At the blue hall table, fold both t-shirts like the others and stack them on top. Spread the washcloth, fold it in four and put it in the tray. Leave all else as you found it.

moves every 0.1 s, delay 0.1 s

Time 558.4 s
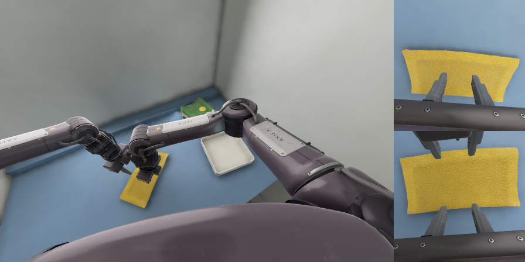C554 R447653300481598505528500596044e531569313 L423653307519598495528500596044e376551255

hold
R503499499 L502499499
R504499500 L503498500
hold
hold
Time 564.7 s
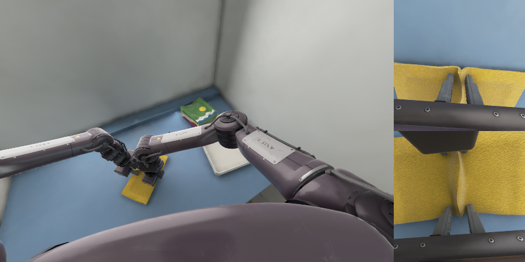C553 R448671302487599504529500596026e526577309 L424670309513599496528500596020e380558263

hold
R502503499500500500497 L501503498
L501503498500500500497
R502504500500500499497
L501502499
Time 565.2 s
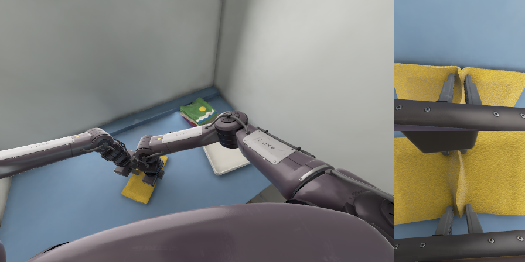C553 R448671302486599504528500596020e527577309 L424670309514599496528500596017e379558262

hold
hold
R502503500
L501503498
hold
hold
hold
R502504500
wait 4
R502503500
hold
R502504500500500500497
R502503500500500500496
R502503500500501499508
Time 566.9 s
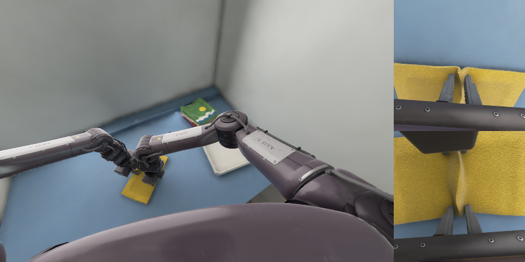C553 R448671302486599504528500596020e527577309 L424670309514599496528500596017e379558262

hold
hold
R501504499500500500497
hold
hold
hold
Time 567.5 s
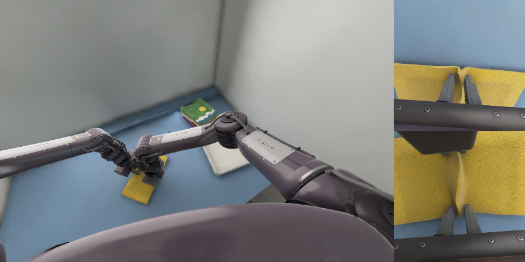C553 R448671302486599504529500596016e526577309 L424670309513599496528500596017e379558262

hold
hold
R502503500500500500495 L501502499499500500494
hold
R502503499500500499496
hold
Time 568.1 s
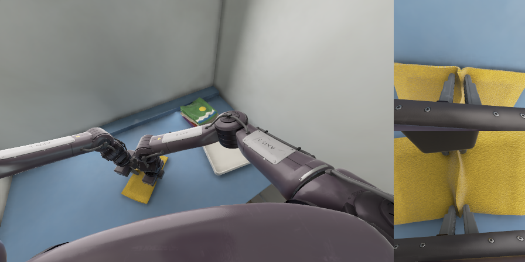C553 R448671302486599504529500596010e527577309 L424670309514599496528500596013e380558263

R502503500500500500497 L500502498500500500496
hold
R502503499500500499497 L501502498500500501497
hold
L500502498500500500497
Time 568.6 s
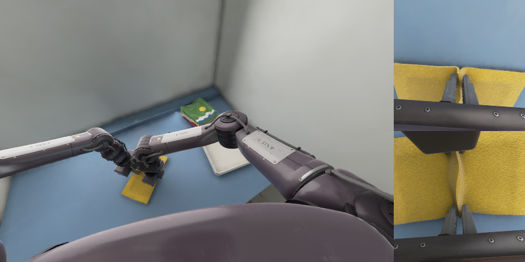C553 R448671302487599504529500596009e526577309 L424670309513599496528500596010e380558262

R502502499500500500500
hold
hold
hold
R502493500 L500493498
R502483500 L500484497
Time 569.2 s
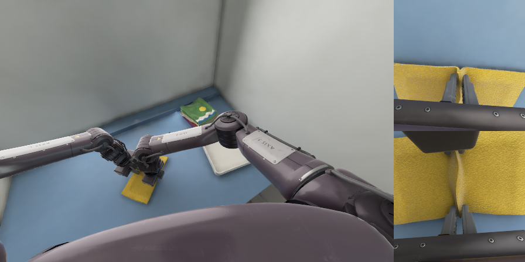C553 R448671302486599504529500596009e527577309 L424670309513599496528500596009e380558262

R501477499 L501478498
R501476499 L502476499
R502476500 L502476500
R502476501501500499500 L502477500501500500500
R502477501502499499500e494482504 L502476501
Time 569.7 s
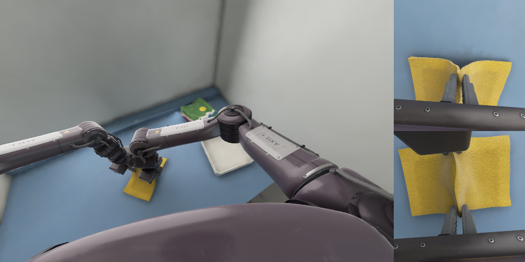C554 R449659302487599504529500596009e528572311 L424659308513599496528500596009e378554258

R501477501502500499500e495476505 L501477502502499499500
R502477502502500499500e495474504 L501477502
R502476502502500499500e496473503 L502476502502500500500
R503477503502499499500e498478502 L503477503502500500500
R503478504503499499500e498478501 L503478504503498499500
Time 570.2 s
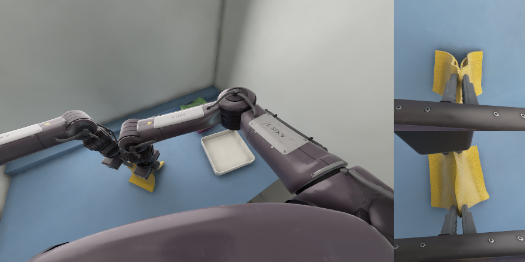C554 R449646303488599508528496596009e527559314 L424646310514599500528496596009e376549254

R503478506503498499500e497473501 L502477505503497499500
R503478507504498499500e497471499 L502478504503497499500e499494495
R502478508504498499500e498472498 L502478505504497499500e499492495
R503480508503497499500e501479499 L502480506504498499500
R503487504e500490499 L502487503
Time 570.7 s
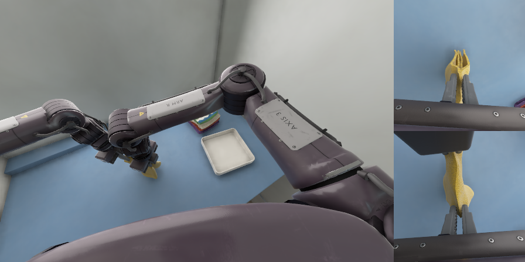C554 R450634307490599513525490596009e526544314 L425634313516599506523490597009e374546250

R502495501 L502495501
R501499500501500500500 L501499500500499500500
L501500499
hold
hold
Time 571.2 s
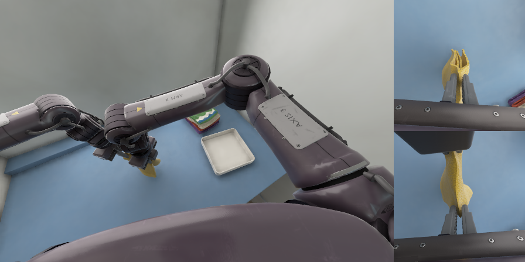C554 R450631308490598515524488596009e526541313 L425631314516598508522489597009e374545249

hold
hold
hold
hold
hold
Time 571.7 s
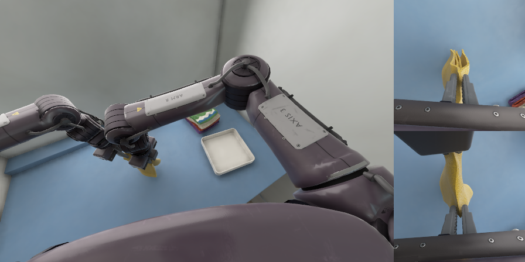C554 R450631308490598515524488596009e526541313 L425631314516598508522489597009e374545249

hold
hold
hold
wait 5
B500500497
B500500486
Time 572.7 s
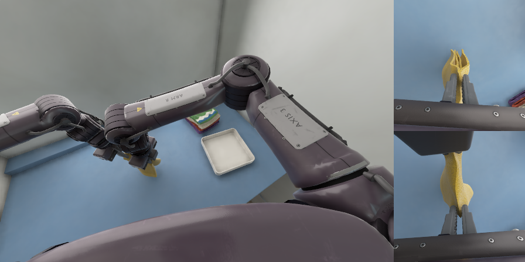C554 R450631308490598515524488596009e526541314 L425631314516598508522489597009e374545249

B500500470
B500500454
B500500443
B500500436
B500500433
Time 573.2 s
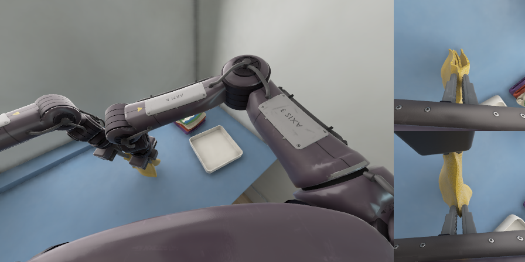C554 R451631308490598515524488596008e524541314 L425631314516598508522489597009e373545246

B500500435
L500499498500501500497 B500500441
B500500452
L501499499 B500500466
B500500482
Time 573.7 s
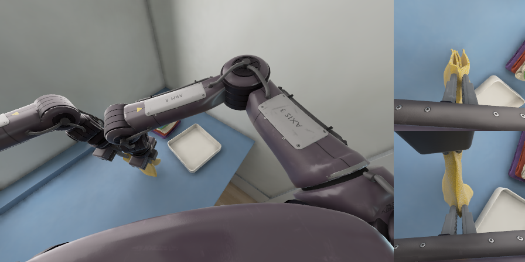C554 R450631308490598515523488596008e524541313 L425631314516598507522489597009e373545247

hold
R500500498500501500500
R501500499
hold
hold
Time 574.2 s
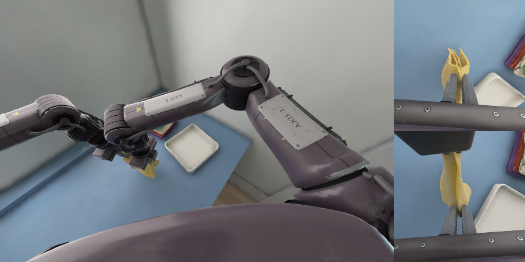C553 R450631308490598515524488596008e526542314 L425631314516598508522489597009e374545249

hold
hold
hold
L501499499500500500500
hold
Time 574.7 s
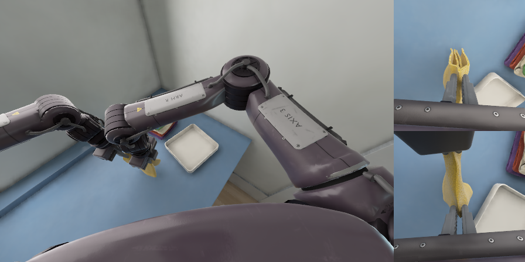C554 R450631308490598515524488596008e526542313 L425631314516598508522489597009e374545249

R507497504501498500500 L506497501501498500500
R517492513503493500500 L516492506503493500500
R525489520505490501500 L524489510505489501500
R528489522505489501500 L526488512506488501500
R527490522505488500500 L525490511506488500500
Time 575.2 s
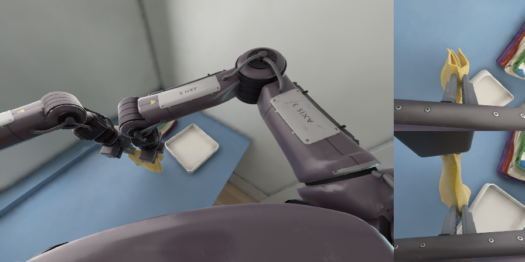C554 R458628315488597519513483598008e533539316 L432628317514598514510484598009e375545252

R524491522506488500500 L524491511506487500500
R522492521506488500500 L522492511506487500500
R522493521505488500500e529489501 L522493511506487500500
R522494522505488501500e529491500 L522494512506487500500e513495522
R521495523506487501500 L522494512506488500500
